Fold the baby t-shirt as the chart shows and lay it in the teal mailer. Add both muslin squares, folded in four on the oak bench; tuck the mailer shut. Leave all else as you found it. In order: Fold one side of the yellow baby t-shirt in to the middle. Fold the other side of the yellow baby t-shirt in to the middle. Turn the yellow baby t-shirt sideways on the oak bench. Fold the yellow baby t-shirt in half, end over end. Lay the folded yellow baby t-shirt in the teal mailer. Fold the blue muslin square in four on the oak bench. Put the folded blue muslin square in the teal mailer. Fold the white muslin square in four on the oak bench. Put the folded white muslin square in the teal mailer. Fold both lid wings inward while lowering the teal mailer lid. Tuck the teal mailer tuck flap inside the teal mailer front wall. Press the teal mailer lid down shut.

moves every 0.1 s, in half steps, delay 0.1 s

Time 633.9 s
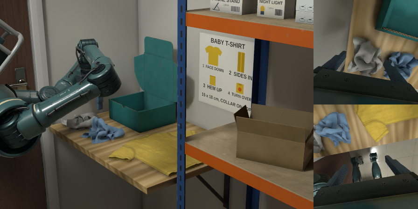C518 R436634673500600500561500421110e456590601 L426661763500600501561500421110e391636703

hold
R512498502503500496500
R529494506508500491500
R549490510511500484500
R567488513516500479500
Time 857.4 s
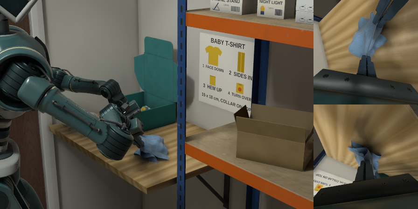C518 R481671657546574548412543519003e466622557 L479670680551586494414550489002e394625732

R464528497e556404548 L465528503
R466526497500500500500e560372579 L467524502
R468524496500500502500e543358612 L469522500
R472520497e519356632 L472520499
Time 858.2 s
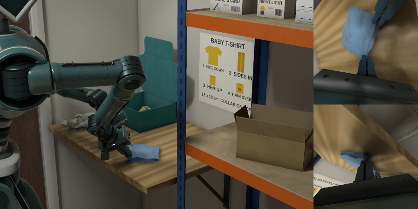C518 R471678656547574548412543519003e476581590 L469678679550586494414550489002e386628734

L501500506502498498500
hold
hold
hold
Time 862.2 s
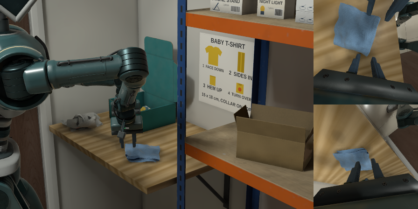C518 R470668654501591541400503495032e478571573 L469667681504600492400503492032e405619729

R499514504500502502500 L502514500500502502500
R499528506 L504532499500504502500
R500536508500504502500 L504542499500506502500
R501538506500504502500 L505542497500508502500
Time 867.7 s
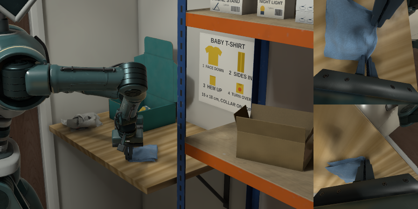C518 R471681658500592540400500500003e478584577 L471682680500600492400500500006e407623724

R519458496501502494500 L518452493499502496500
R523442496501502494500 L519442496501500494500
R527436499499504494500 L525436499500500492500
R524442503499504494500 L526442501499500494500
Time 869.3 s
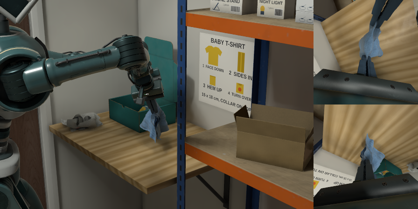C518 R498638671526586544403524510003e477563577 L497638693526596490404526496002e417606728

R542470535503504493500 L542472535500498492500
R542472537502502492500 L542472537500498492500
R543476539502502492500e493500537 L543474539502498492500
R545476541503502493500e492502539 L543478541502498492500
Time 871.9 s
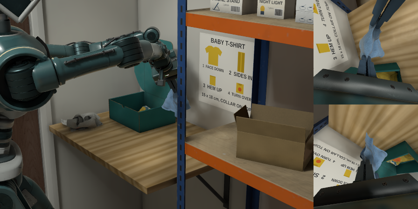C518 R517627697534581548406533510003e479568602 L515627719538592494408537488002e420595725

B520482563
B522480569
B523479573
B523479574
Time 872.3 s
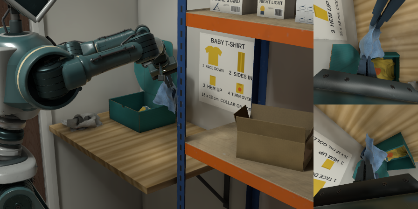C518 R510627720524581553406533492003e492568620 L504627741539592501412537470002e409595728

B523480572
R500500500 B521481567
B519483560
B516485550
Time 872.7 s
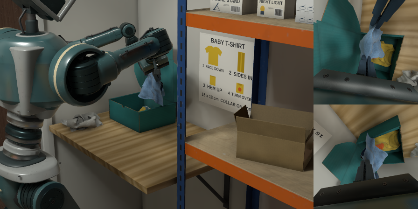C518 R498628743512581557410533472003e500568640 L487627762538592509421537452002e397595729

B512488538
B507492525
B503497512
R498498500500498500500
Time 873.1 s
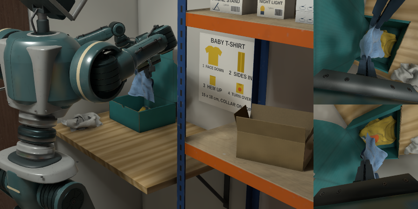C518 R490628752506581558413533463003e503568648 L478627770536592513426537444002e393595729

R500500500 L500500500
hold
hold
hold
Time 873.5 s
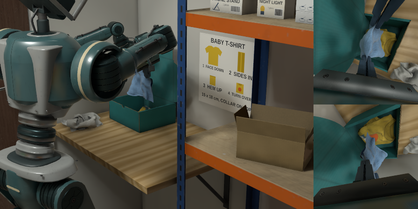C518 R490627752506581558414533462003e503568648 L477627770536592513426537444002e393595729

hold
hold
hold
hold
R507500505504502499500 L507502505503500496500
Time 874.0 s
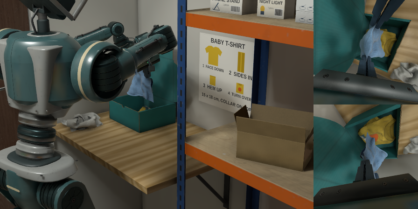C518 R490627752506581558414533462003e503568648 L477627770536592513426537444002e393595729

R516502511507506497500 L516504511505498493500
R525506517509508494500 L525506517508498489500
R527510519512508492500 L528510522511498488500
R527512519512508492500 L526514521509498485500
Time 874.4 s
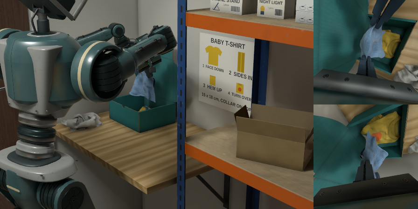C518 R494628755511577562413538468003e502569649 L481628773542589517429544445002e394597728

R527516519512508492500 L525516519509498487500
R523520517510506492500 L523520519508498489500
R521522516507506493500 L521522516506498491500
R522528514507506493500 L520528514504498491500
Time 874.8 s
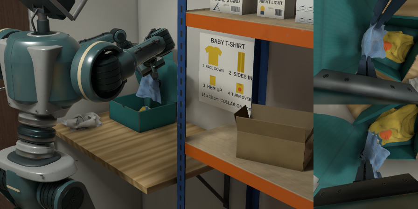C518 R500633760519571568414546476003e500572651 L487633778550584523434554447002e396599727

R518534514507504495500 L518534514504498491500
R514536511505504497500 L514536511503500493500
R509534506 L507534507
R496532497 L496532497
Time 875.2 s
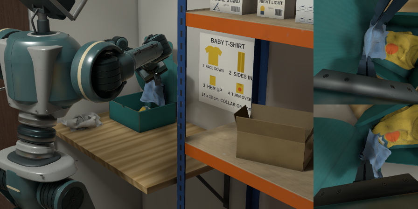C518 R503640762523568569415548480003e498578653 L490639780554581525437558448002e398603725

R487530491500498500500 L487530491
R480528486498498502500 L480528486497500504500
R475528481497498504500 L475528481
R473526481497498504500 L476524479497500504500
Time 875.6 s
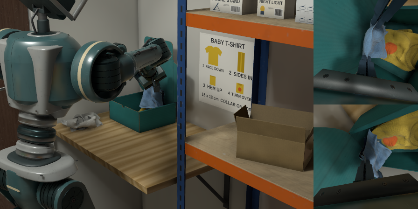C518 R499646760521569569415548479003e499580652 L487646777553581524436557448002e393607725

R475524481497498504500 L473524483497500506500
R475524481497496504500 L475524483
R475524481496496501500 L475524483499500506500
R475522483496498501500 L475522483499502506500
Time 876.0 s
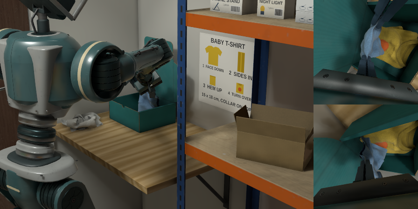C518 R494651755518571568414545476003e500580652 L482652773550583523435554447002e387611725

R475522483495498503500e497498504 L475520481497502506500
R475524483495496503500 L473524481497500506500
R475522483495496503500 L475524483497500506500
R475524481493496503500 L475524483495500505500
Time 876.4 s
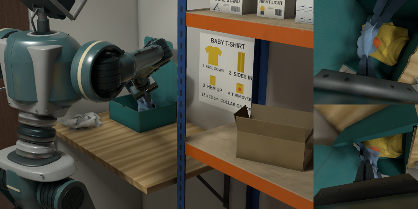C518 R488656752515573566414543472003e500580652 L476656769546586522432550447002e382614725

R477522483493498503500 L477522483495502505500
R480520486493498503500 L482520486497502506500
R485514491496498501500 L485516491497500504500
R493508495498498500500 L493508495
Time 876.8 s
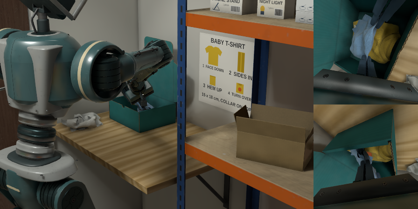C518 R484661748513577563414540469003e499582652 L471661766543588519430546446002e379616725

hold
hold
hold
hold
hold
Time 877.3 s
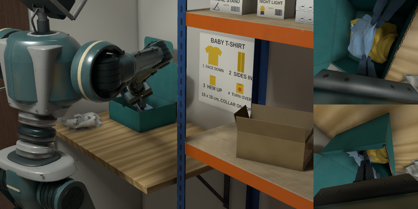C518 R483662748512577563414540468003e499582652 L471662766543588518430545445002e378616725

hold
R500488500500498502500 L500488500500500502500
R498474500497498504500 L500474500497500504500
R498462498495498503500 L500460498497500506500
R496456497495496503500 L498454498497500506500
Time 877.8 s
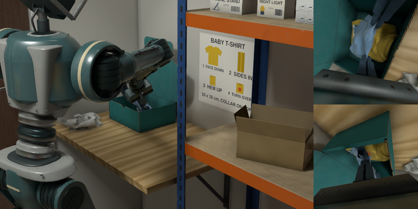C518 R483657748510578561413538467003e500579651 L471657766541590517428543445002e380613726

R496454497495496505500 L497454495497500506500
R497454495495496505500 L497454495495502505500
R497454493495496505500 L497454493495502507500
R495456493495496505500 L497456493495500507500
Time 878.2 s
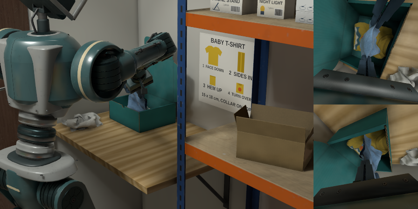C518 R482645746505581558413532462003e503573649 L470645764536592514426537444002e381608728

R495458493495496505500 L495458493495500507500
R494460491495494507500 L493460493495502507500
R490458488495494507500 L490458488494502509500e506470509
R487456483495494507500e509470487 L487456483494500509500
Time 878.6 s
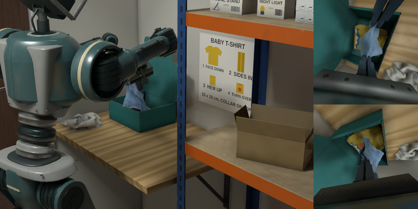C518 R480636744499583555413527458003e506569646 L468636762531595510423530443002e383603729

R482456478492494509500e509472487 L482456478494500511500
R480458478492494509500 L480460476494502511500
R478470475492494509500 L479468473494502511500
R475480473492494509500 L475478473493500513500
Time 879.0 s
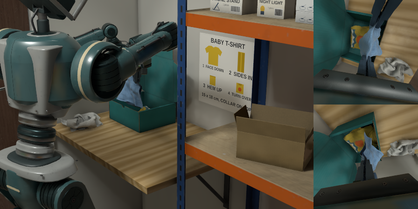C518 R477629740492586551414520453003e508564643 L464629758524597506421523443002e383598731

R471490470492494509500 L471490470493500513500
R467500469494494511500 L470500468493502513500
R465508469494494511500 L468508467491502513500
R467512469494494511500 L467514469491502513500
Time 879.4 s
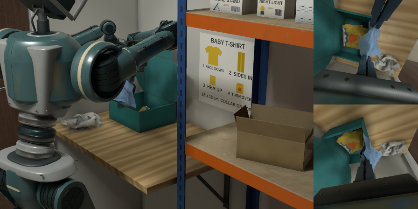C518 R469628732482587545415510448003e510563641 L457628750513599500419511443002e381598731

R472518474494492511500 L472518476493500513500e485496503
R479524482493492513500 L479522482491500513500e491488504
R486534489493492513500 L486532489491500513500e500498500
R489540494494494511500 L489542492491502513500
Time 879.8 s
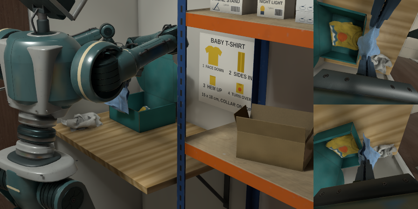C518 R465633729473587541417501444003e512568640 L452633747505600495418502443002e379598732

R493540495494494509500 L493542495492502511500
R496534497495496505500 L496534497495500507500
R500520500497498504500 L498518498
R498506500 L500506500
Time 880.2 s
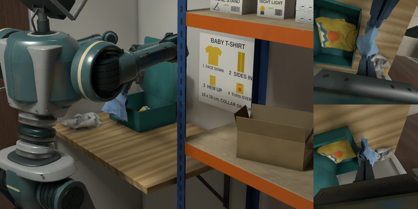C518 R464640728468587537419495441003e512575641 L451640746499600491418494443002e381600731

hold
hold
hold
hold
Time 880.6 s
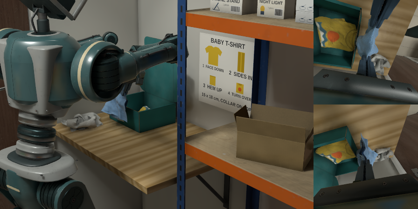C518 R464640728468587537419495441003e513575641 L451640746499600491418495443002e381600731

hold
hold
hold
hold
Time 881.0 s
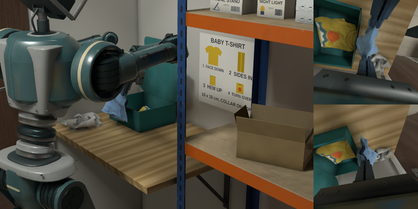C518 R464640728468587537419495441003e513575641 L451640746500600491418495443002e381600731

hold
hold
hold
hold
hold
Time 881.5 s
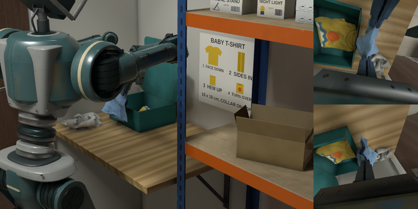C518 R464640728468587537419495441003e513575641 L451640746500600491418495443002e381600731

hold
B504500500
B515499500
B525497500
B527496500
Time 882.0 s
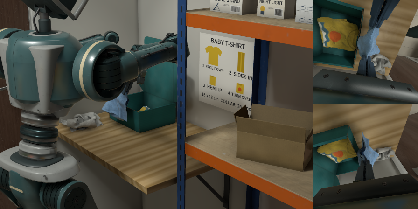C518 R467640732468587537419495441003e516574645 L455640750500600492418495443002e384600735

B518498500
hold
hold
hold
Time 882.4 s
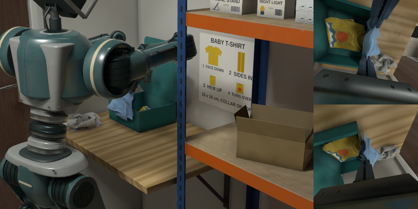C518 R471640735468587537419495441003e520575649 L458640753500600491418495443002e388600738

R502502500
hold
hold
hold
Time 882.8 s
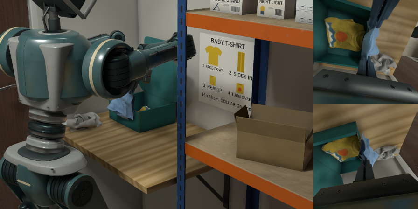C518 R471640735468587537419495441003e520575648 L458640753500600491418495443002e388600738

hold
hold
R507502505 L505502505
R514504511500500498500 L512504511
R519508518 L521508516498502498500
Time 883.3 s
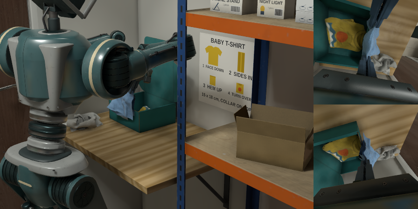C518 R472641736468587537419495441003e519575649 L460641754500600491418495443002e389600738

R522510521500500498500 L524510521
R524512521498500498500 L526512523500500498500
R524512521501502496500 L524514523501498496500
R524514523501502496500 L522514521
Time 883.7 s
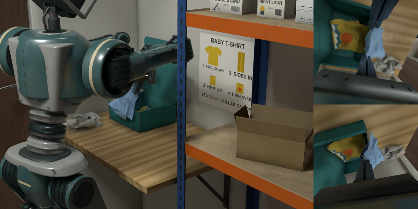C518 R478643742470588537419497442003e517578651 L466644760502600490418496443002e395600737

R524518523501502496500 L522516521501500496500
R521520520501502496500 L522518523503500494500
R521520520501504494500 L520522522503500494500
R521522520501504494500 L519522520503498494500
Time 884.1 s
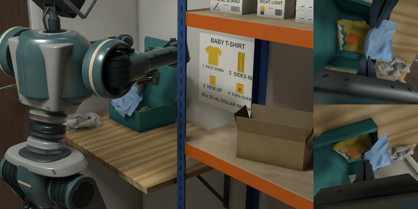C518 R482647746474589538418500443003e514581653 L470647764505600492417499444002e400600735

R521524520503504494500 L519524518503498493500
R521524518505504493500 L519524518503500493500
R519524516505502493500 L521524516505500493500
R519524516503504493500 L521524516505498493500
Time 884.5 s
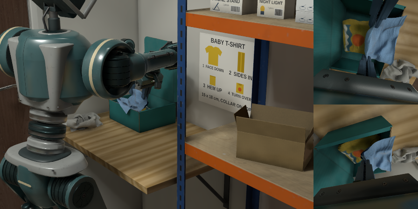C518 R487652750479589541417505445003e512585655 L474652768510599495418505443002e403601733

R519526516503504493500 L519526516505498493500
R517526516505504493500 L519526516506500491500
R519526516505506493500 L519526516506500491500
R521522516506506491500 L519524516508498491500
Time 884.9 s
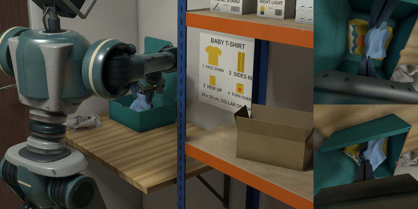C518 R491658753485588544415512448003e509588657 L479658771516599498419513443002e406603732

R521522516508506491500 L522522514508498489500
R523522517508506491500 L521522516508498489500
R525518517506506491500 L523518519508498489500
R522514514506504491500 L521514516506498491500
